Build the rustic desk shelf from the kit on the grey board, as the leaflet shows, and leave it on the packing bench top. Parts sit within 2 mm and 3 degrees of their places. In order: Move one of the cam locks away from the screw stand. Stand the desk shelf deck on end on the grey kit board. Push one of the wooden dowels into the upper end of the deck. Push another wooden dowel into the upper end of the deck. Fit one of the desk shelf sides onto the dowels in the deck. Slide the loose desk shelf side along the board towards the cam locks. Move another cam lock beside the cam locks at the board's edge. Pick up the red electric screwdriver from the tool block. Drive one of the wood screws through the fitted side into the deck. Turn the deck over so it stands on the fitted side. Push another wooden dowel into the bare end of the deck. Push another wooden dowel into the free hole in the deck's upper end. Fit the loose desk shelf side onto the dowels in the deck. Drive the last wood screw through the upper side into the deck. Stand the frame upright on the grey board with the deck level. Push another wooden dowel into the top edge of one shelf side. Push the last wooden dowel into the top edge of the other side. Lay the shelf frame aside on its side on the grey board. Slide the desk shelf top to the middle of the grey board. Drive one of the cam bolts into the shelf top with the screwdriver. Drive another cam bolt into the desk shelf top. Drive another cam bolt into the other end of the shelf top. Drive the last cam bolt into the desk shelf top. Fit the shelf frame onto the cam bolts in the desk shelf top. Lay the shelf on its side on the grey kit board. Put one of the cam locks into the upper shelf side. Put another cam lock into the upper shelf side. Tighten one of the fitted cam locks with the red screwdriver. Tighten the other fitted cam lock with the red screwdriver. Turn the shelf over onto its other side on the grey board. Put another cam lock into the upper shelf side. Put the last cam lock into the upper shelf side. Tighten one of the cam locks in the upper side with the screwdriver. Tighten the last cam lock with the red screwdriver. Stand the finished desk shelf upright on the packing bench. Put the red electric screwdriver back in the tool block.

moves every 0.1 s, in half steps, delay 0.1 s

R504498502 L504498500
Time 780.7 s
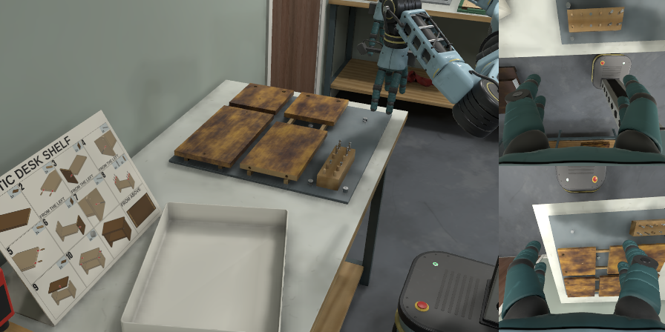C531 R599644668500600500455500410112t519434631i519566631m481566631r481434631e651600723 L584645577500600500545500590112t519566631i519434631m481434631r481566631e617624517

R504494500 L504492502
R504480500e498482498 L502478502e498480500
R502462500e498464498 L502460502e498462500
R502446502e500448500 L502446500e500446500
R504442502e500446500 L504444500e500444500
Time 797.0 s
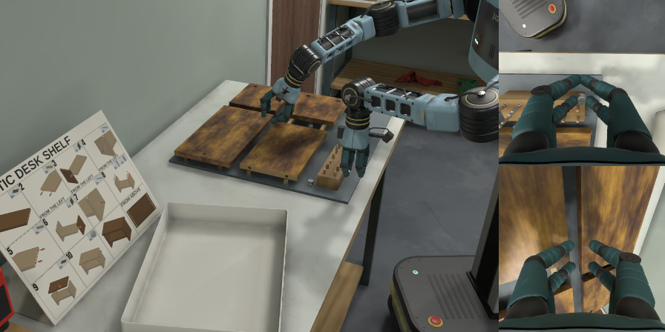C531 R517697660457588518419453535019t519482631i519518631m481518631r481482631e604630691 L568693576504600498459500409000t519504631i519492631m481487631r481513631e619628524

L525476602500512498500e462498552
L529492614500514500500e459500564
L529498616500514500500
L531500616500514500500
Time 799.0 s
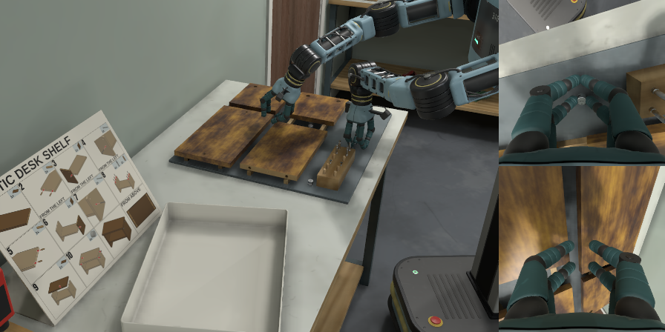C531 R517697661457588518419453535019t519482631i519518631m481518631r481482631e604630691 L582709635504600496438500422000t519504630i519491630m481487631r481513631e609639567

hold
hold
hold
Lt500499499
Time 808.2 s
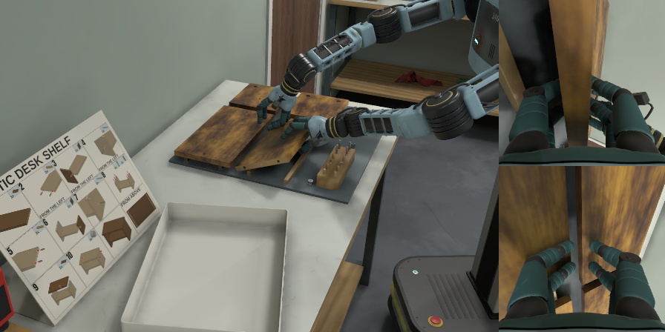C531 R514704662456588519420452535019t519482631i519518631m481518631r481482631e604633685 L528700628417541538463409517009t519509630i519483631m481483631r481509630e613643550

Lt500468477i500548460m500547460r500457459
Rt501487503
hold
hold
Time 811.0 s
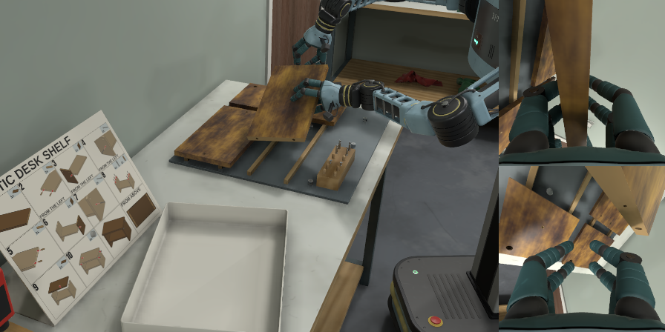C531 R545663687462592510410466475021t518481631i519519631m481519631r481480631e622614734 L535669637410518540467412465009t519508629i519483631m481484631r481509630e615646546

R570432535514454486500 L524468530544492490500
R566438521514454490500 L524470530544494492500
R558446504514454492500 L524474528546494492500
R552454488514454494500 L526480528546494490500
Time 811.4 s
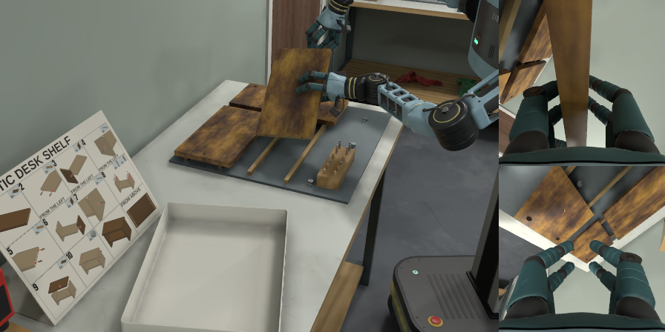C531 R556653692465594507418474449021t518481631i519519631m481519631r481480631e630610740 L538665643409513540464427442009t519508629i519483631m481484631r481509630e618651550

R548458476514452496500 L526484528546496490500
R546460472514452498500 L524488528544496490500
R546462472512452498500e508484504 L524492528544496490500
R546462472512454498500e508480504 L526494530544496490500
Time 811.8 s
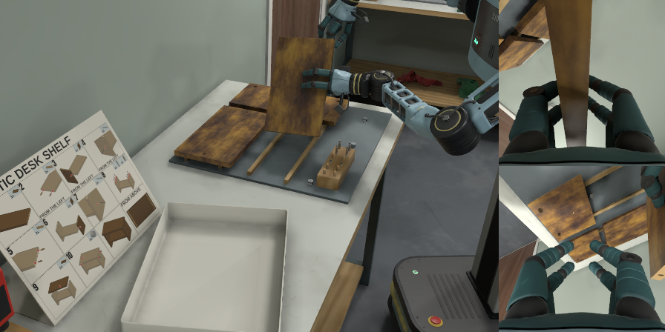C531 R563646688465594505435480426021t518481631i519519631m481519631r481480631e632608741 L542663648409509540461447424009t519508629i519483631m481484631r481509630e621657554

R546464472512454498500 L526496530544496490500
R544462470512452498500 L526500530544498490500
R544462470512452498500 L526506528544498490500e524526532
R542464472512454498500 L526508528544498490500
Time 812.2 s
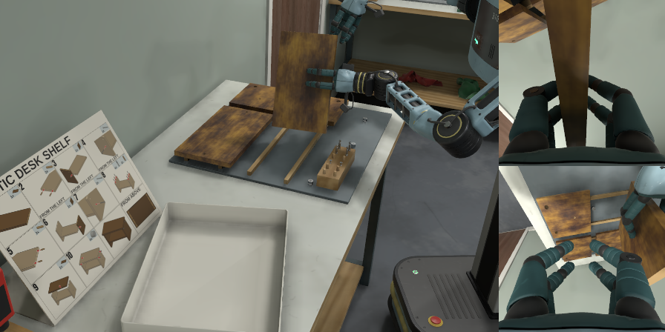C531 R571640683465594502458486410021t518481631i519519631m481519631r481480631e634605742 L546663653409505540460471413008t519508629i519483631m481484631r481509630e626662560

R542466474512458498500 L524508526542498490500
R538470476510462498500 L520506522538498492500
R530474480508468500500 L518504518530500494500
R522482484506476500500 L514502512522500496500
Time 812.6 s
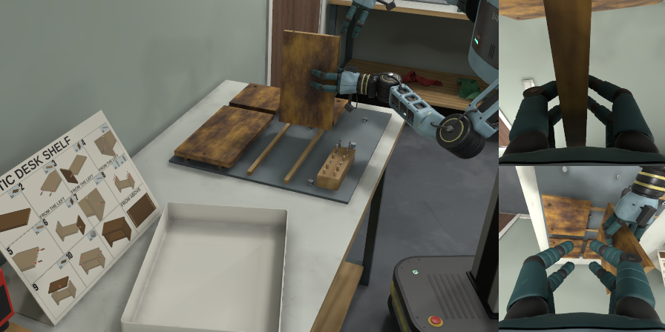C531 R577635679465594500480492402021t518481631i519519631m481519631r481480631e634604742 L549665657408501540460494409008t519508629i519483631m481484631r481509630e630666565

R514488490 L510500506
R508494494 L506500502506500500500t500469478i500548458m500547460r500457462
hold
hold
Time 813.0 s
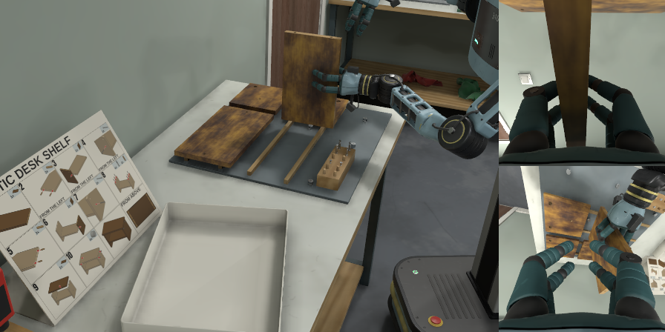C531 R578633678466594499486494401021t518481631i519519631m481519631r481480631e634603742 L550665659408500540460500408008t519508629i519484631m481484631r481509630e631667566

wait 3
R502498494
hold
hold
R504498496
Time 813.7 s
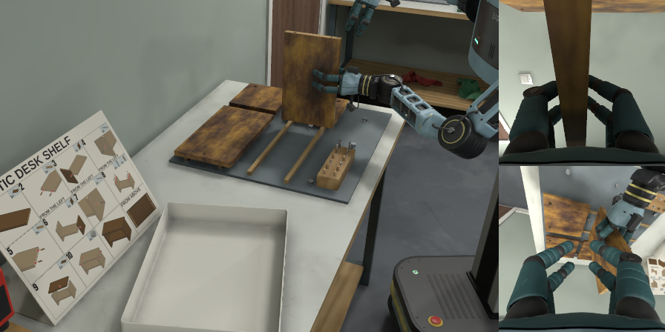C531 R578633678466594499486494401021t518481631i519519631m481519631r481480631e633603741 L550665659408500540460499408008t519508630i519484631m481484631r481509630e631667566

hold
hold
L502502498
L502510498
L502520498
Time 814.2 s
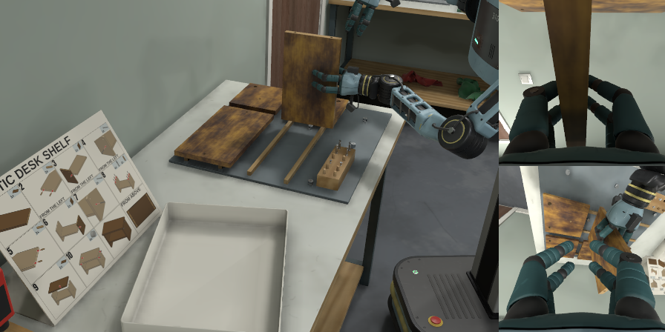C531 R578633677466594499486494401021t518481631i519519631m481519631r481480631e633603741 L550666659408500540460499408008t519508630i519484631m481484631r481509630e631667566

L502526496
L502524496
L504518496
L504510498
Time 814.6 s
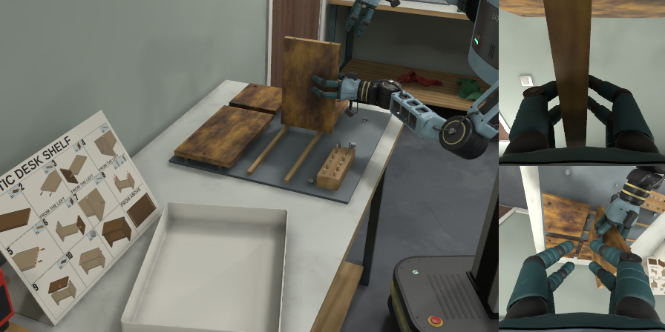C531 R578633677466594499486494401021t518481631i519519631m481519631r481480631e633603741 L550670658408500540460499408008t519508630i519484631m481484631r481509630e632668566

hold
R502500498
hold
hold
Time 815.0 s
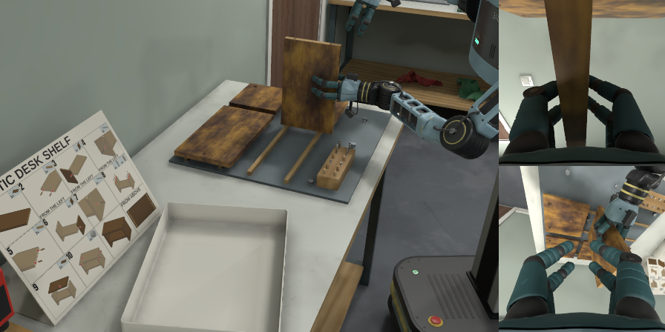C531 R578633677466594499486494401021t518481631i519519631m481519631r481480631e633603741 L550670659408499540460499408009t519508630i519484631m481484631r481509630e632667567

R496500472502494500500t500501500i500499500m500499500r500501500
R492500442502488500500t500506498i500490497m500490497r500510497
R485502406504480500500t500503500i500497500m500497500r500503500
R481502382504474500500t500507498i500488496m500488496r500512496 Lt500469479i500548457r500458463
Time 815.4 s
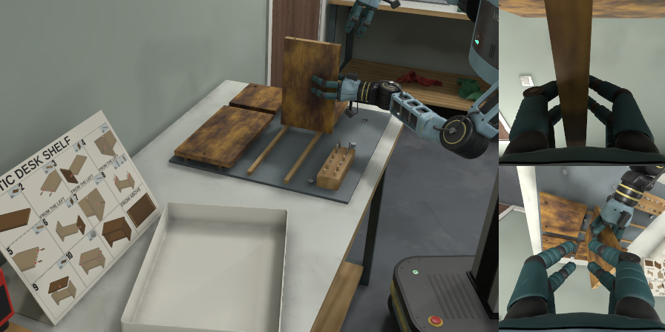C531 R577634670466594498491495401012t518485630i519514630m481514630r481486630e627602737 L550670659408499540460499408009t519508630i519484631m481484631r481509630e632668567

R477504370502472500500t500498501i500501501m500501501r500499501e417484417
R477504366502470502500t500498501i500504501m500504501r500497501
R477502366502470502500i500506502
R479502364502470502500
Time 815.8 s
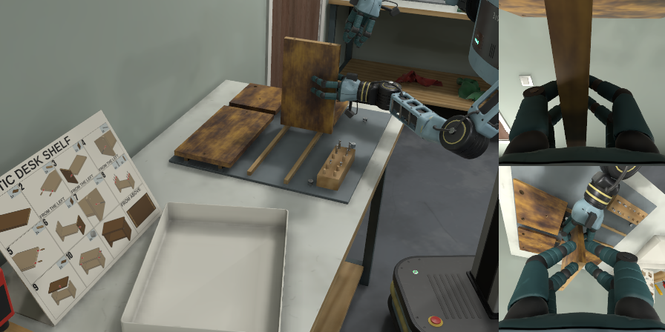C531 R572634648467594495508497400014t518484631i519515631m481515631r481485631e613600722 L550670659408499540460500408008t519508630i519484631m481484631r481509630e632667567

R477502364502470502500
R477504364502470502500
R477508366502470502500e463492388
R475516370502472502500e471498388
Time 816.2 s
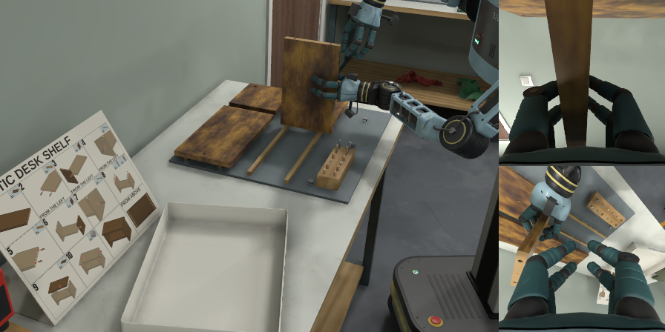C531 R568635625468594491525499403015t518484631i519516631m481516631r481484631e604599703 L550670659408499540460500408008t519508630i519484631m481484631r481509630e632667567

R473542388500478504500e479510404
R471572410500482504500
R470602440
R470618464
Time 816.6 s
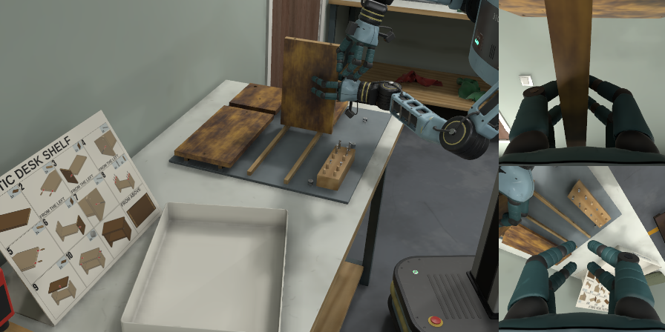C531 R563646609469594489536501407015t518484631i519516631m481516631r481484631e601602688 L550670658408499540460500408008t519508630i519484631m481484631r481509630e632668567

R472628478
R474630484
R474632486e500558478
R476632486
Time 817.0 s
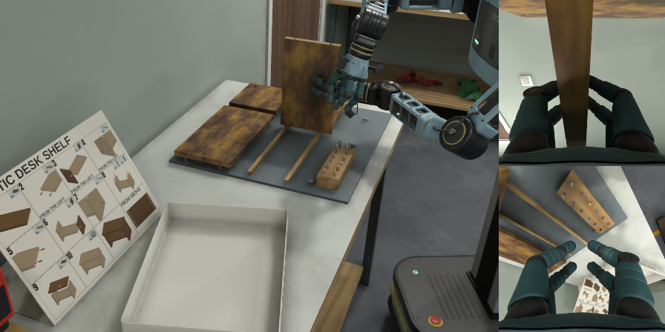C531 R558667605468594488536500407015t518484631i519516631m481516631r481484631e600613684 L550670658408499540460500408008t519508630i519484631m481484631r481509630e632668567

R482626490
R488616494
R496596500
R500576502
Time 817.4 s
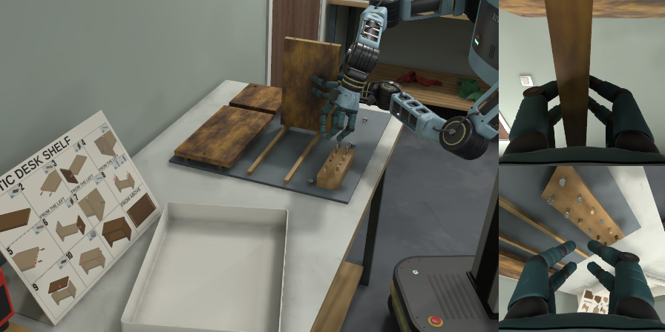C531 R555688603468594488536500407015t518484631i519516631m481516631r481484631e601622680 L550670658408499540460500408008t519508630i519484631m481484631r481509630e632668567

R502546504
R502522502
hold
hold
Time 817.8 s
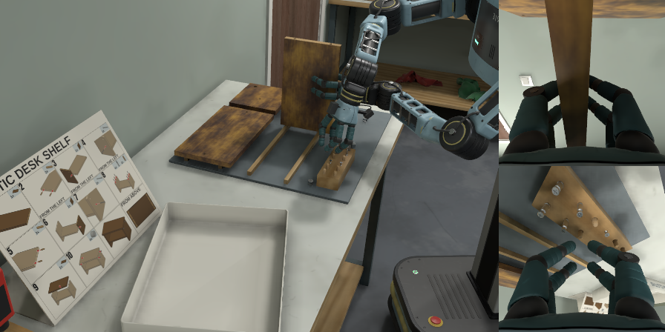C531 R555694604468594488536500407015t518484631i519516631m481516631r481484631e602625679 L550670658408499540460500408008t519508630i519484631m481484631r481509630e632668567

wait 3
R500500502
Li500548456m500547459r500458464
R500500502
hold
hold
R500510502
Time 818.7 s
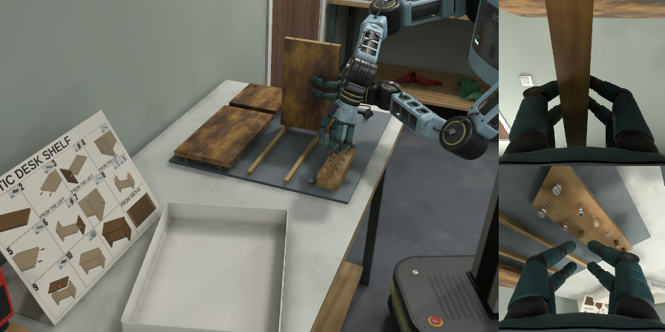C531 R555694604468594488536500407015t518484631i519516631m481516631r481484631e602625679 L550670658408499540460500408008t519508630i519484630m481484631r481509630e632668567

R500520502
R500530504500500498500
R500528502
R500520502
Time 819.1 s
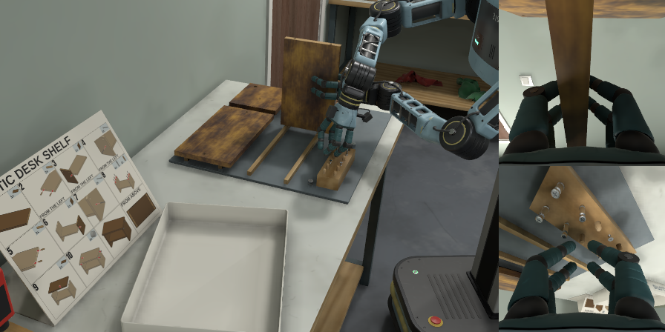C531 R555698604469594488536500407015t518484631i519516631m481516631r481484631e602627679 L550670658408499540460500408008t519508630i519484630m481484631r481509630e632668567

R502510500
hold
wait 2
Rt500505500i500495500m500496500r500504500
hold
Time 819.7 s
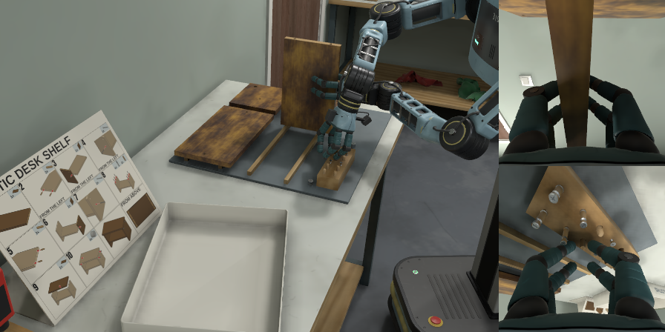C531 R555699604469594488536500407015t518484631i519516631m481516631r481484631e602628679 L550670658408499540460500408008t519508630i519484630m481484631r481509630e632668567

Rt500505500i500495500m500496500r500504500
Rt500505500i500495500m500496500r500504500
Rt500505500i500495500m500496500r500504500
Rt500500499i500500499m500496500r500504500
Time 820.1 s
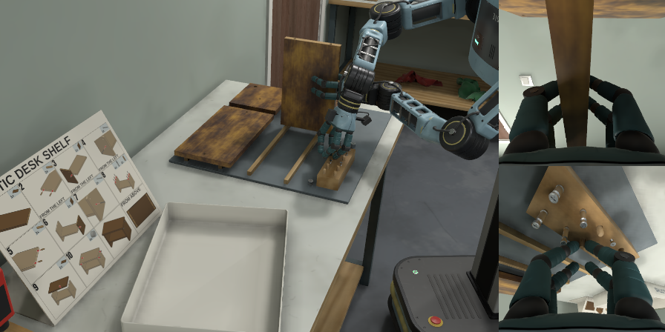C531 R555699604469594488536500407005t518490632i519511632m481511631r481489631e602628679 L550670658408499540460500408008t519508630i519484630m481484631r481509630e632668567

Rt500499499i500500499m500496500r500504500
Rm500496500r500504500
Rt500501500i500498499m500499500r500501500
Rt500504499i500493498m500496498r500504498
